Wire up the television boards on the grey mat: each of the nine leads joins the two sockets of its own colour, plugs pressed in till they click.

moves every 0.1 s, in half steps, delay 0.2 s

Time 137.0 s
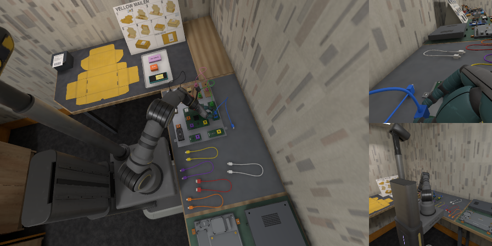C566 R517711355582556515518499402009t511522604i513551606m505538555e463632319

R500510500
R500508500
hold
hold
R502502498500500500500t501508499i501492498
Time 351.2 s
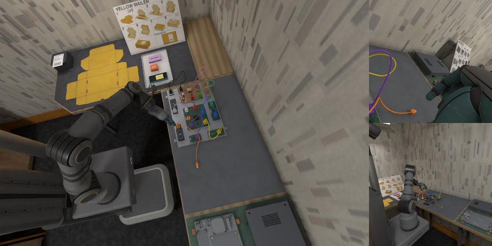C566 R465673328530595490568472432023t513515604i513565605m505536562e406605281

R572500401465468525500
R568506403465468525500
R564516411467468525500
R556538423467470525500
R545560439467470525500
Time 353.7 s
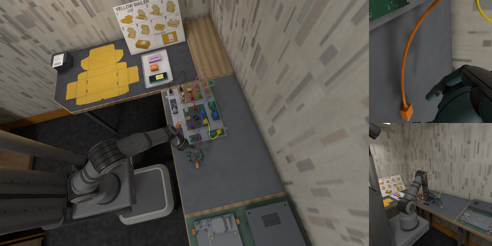C566 R490717291506576436600498507020t513517604i513563605m505536562e428620278

Ri500495500
Rt500503500i500495500
Rt500504500i500495500
Rt500504500i500495500
Rt500504500i500495500
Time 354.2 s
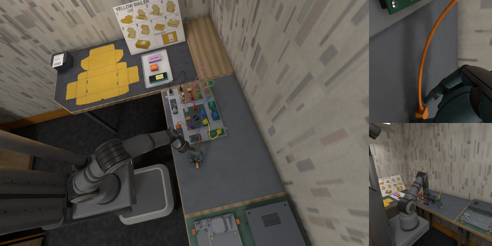C566 R490722290506577436600498507012t513522604i513556606m505536562e430622279

Rt500504500i500494500
Rt500504500i500494500
Rt500504500
Rt501504499i501495498
Rt501508497i502491496m501500498
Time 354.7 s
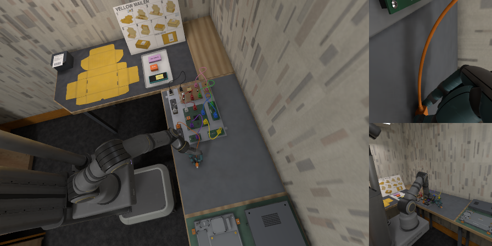C566 R490722290506577436600498507004t512526605i513550606m505536562e430622279

Rt501505498i501494497m501500497
hold
Rm500500497
R500494500i501495499m500500497
R500484500
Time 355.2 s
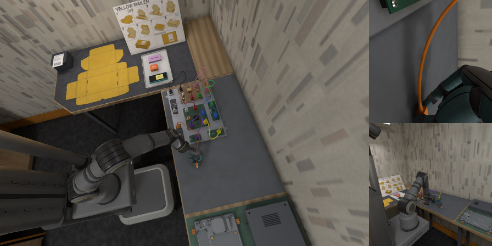C566 R490722290506577436600498507004t513526604i513549605m506536560e430622279

R500466502504502498500
R500446502506506494500
R498426506514512490500
R496410512520516486500
R496400516526520481500m500501499
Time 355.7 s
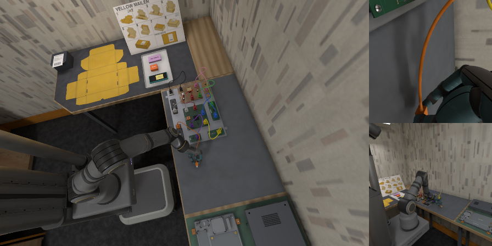C566 R490718290506578437600497506004t513526604i514549606m506536557e428620278

R496394518530524477500
R496392520532528477500
R494392522534528477500
R494392522535528475500
R494394522535528475500
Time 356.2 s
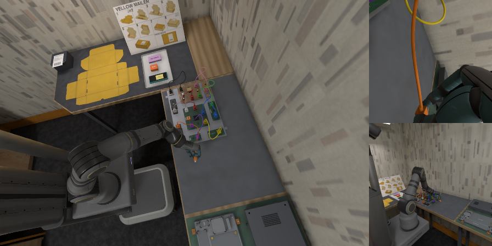C566 R490699294509586450598485491004t513526604i514549606m506537556e418609274

R493398526533528475500
R491408532533528475500
R489426546535528475500
R485446560534528477500
R482466578534528477500
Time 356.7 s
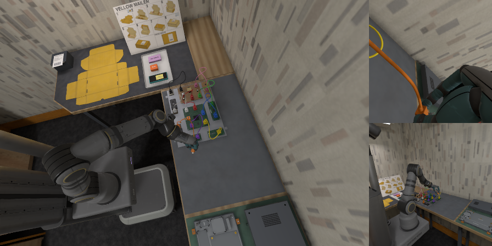C566 R488679299517594469591473468004t513526604i514549606m506537556e408603271

R480482590535526475500
R480494598535526475500
R478500600535528475500t501506499i501494498
R478500602535528475500
R478502604535528475500t501507498i501493497m500500499
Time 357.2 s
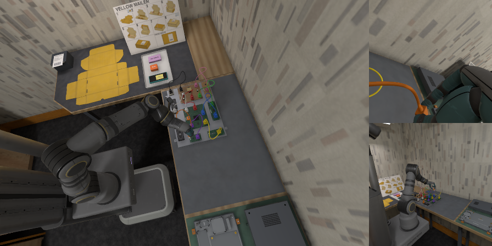C566 R485672315529595487577469445004t513526604i514549606m506537556e408604275

R478502602535526475500t501509497i501492497m500500498
R478508600535526475500t501510497i501491497
R480520588535526475500t501511497i501490497m500500498
R482536576535528475500t502512496i502488496
R485556560535528475500
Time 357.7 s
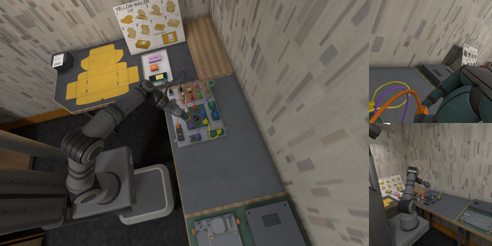C566 R481672336544590502560473425004t513527604i514549605m506538554e412611286

R489576546535528475500t501508498i501492497
R491592532534526477500t501504499i500495498
R491600526534526477500m500500501
R492602522532524477500t501505499
R494600520530524477500m500500502
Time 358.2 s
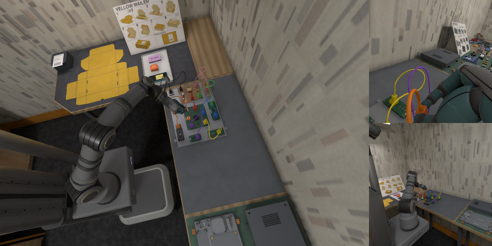C566 R479683349560579512540483410004t513527604i513549605m506538553e415621297

R494594516526520481500
R496584512520516484500
R498570506514510490500
R498556504
R500540500504502498500
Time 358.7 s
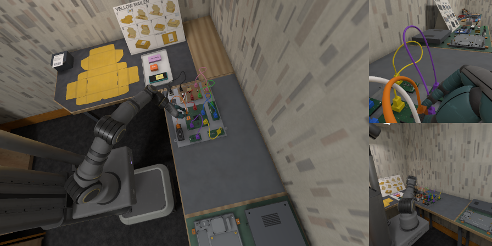C566 R478702353573566516524497403004t513526604i513549605m506537555e417633306

R500528498
hold
hold
hold
hold
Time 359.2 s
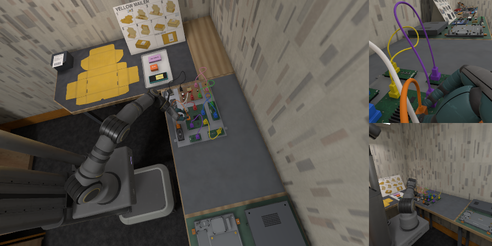C566 R478710353575564516522500402004t513526604i513549605m506537555e418639308

hold
R502504496
R504510496
R504512496
R504512496
R502510498
R500510498
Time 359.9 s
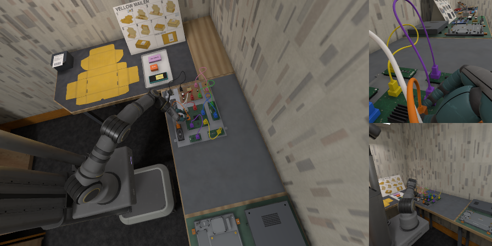C566 R478712353575564516522500402004t513526604i513549605m506537555e418640309

hold
R500504498500500500500t500507498i501493498
Rt500508498i501492498m500500499
Rt500509497i501490497
Rt500510497i502489496m500500498
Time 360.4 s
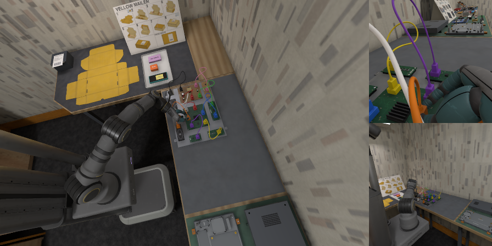C566 R478713353575564516522500402004t513526604i513549605m506538555e418641309

Rt500512497i502488496
R502502498498498504500t501519494i503481492
R502504498494496514500t502525490i505476488
R504504500492494522500t502525489i504475487
R508506500489492528500t502526489
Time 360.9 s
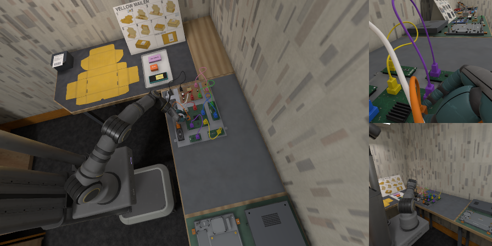C566 R478713353575565516522499402003t513527604i514548605m506538553e418641309

R508506502489492530500
R508508502489494532500
R504508500491496528500
R496508498
R492510496
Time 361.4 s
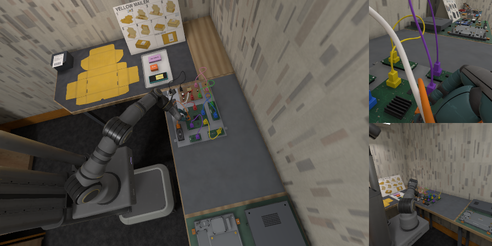C566 R479713353562577514526497403002t513527604i514547605m506537553e420641307

R490512496
R494512498
R502510500
R506508502
hold
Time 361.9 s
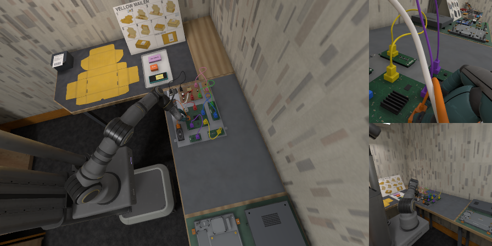C566 R478714353556582513527497404002t515527604i514547605m506537553e421641306

hold
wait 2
R502508500498498502500t502532484i506469482
R502510502496498502500t503533483i507468480
R500512502494496500500
R500514502494496500500
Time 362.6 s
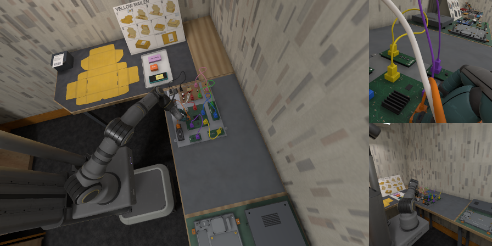C566 R479715353556582513527497404002t515528604i514547605m506537553e421641307

hold
hold
hold
R502504500t501529486i506470483
R500494498500500500500t499513495i503487494m500500503
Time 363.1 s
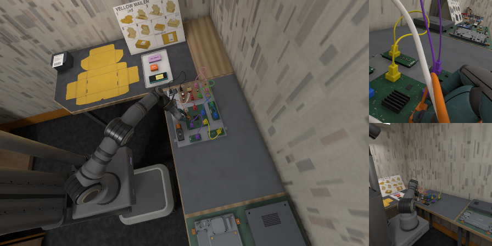C566 R478715353557582511529493404002t516528604i514548605m506537553e421642307

R498490498t497494500i500508500m500499504
R494488496t497487501i499515500m499499508
R486480496t497485500i498517499
R476474494t498489500i498511499m500500505
R468468491t499496500i499504500
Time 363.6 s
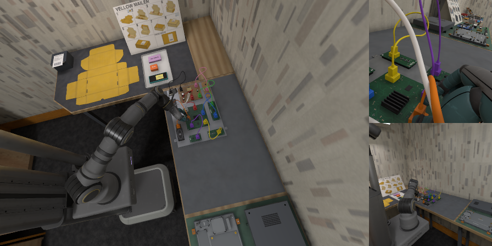C566 R478714353557582511529493404013t513521605i514557606m505536559e421641307

R464462489
R464450489t500501500i500499500
R468436491i500499500
R476416494
R484396496
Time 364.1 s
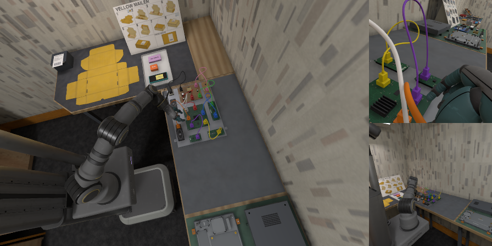C566 R471707352557582512529493404023t512514604i513564605m506536562e419634305

R490378496
R496368496
R498370498
R500380498
R502406498
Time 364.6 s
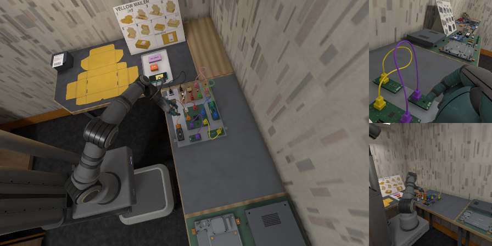C566 R469685351557582512529493404023t512515604i513564605m506536562e415623300

R502434496
R502462498
hold
hold
hold
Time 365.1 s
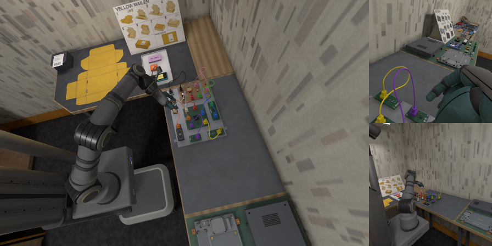C566 R469670351556582511529493404023t512515604i513564605m506536562e412618296

hold
hold
hold
R502500496
hold
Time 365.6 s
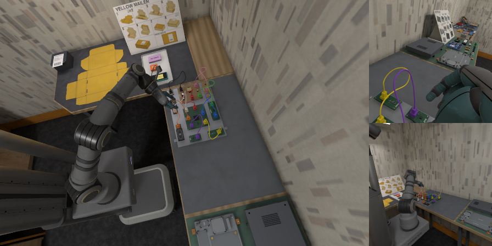C566 R469669351557582511529493404023t512515604i513564605m506536562e412618296

hold
hold
hold
hold
hold
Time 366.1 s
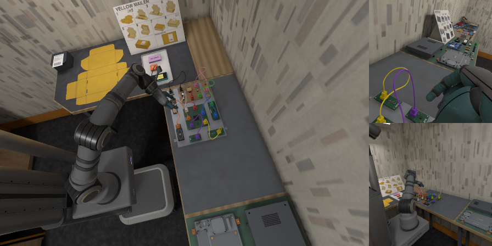C566 R469669351557582511529493404023t512515604i513564605m506536562e412618296

done
